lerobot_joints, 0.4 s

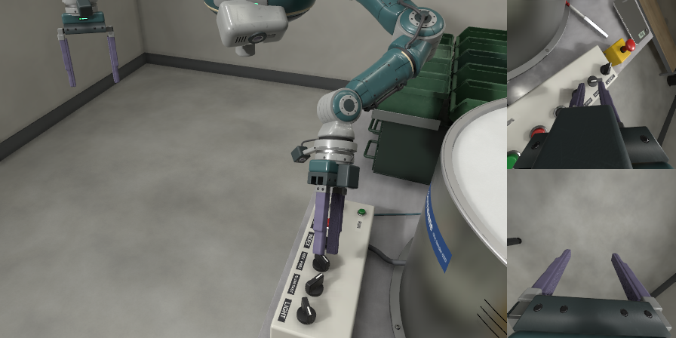R joints 46 80 -39 126 -95 89 4, 292 -284 954, 17 8 -98, 62 -78 4, 80. L joints 61 49 -84 83 -144 49 -65, 501 288 833, 62 11 -78, 70 -52 49, 25. Torso joints 547. Camera 993 338 1333, -77 -27 -58, -34 94 0
{"right_j1.pos": 45.8, "right_j2.pos": 80.0, "right_j3.pos": -39.1, "right_j4.pos": 126.1, "right_j5.pos": -94.6, "right_j6.pos": 89.4, "right_j7.pos": 3.6, "right_grip.pos": 100, "left_j1.pos": 61.4, "left_j2.pos": 49.2, "left_j3.pos": -84.0, "left_j4.pos": 82.9, "left_j5.pos": -143.5, "left_j6.pos": 49.0, "left_j7.pos": -64.9, "left_grip.pos": 31, "t1.pos": 546.7}

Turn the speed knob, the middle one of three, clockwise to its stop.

{"right_j1.pos": 45.8, "right_j2.pos": 80.0, "right_j3.pos": -39.1, "right_j4.pos": 126.1, "right_j5.pos": -94.5, "right_j6.pos": 89.4, "right_j7.pos": 3.6, "right_grip.pos": 100, "left_j1.pos": 53.8, "left_j2.pos": 45.3, "left_j3.pos": -69.8, "left_j4.pos": 78.1, "left_j5.pos": -145.1, "left_j6.pos": 51.0, "left_j7.pos": -27.0, "left_grip.pos": 31, "t1.pos": 546.7}
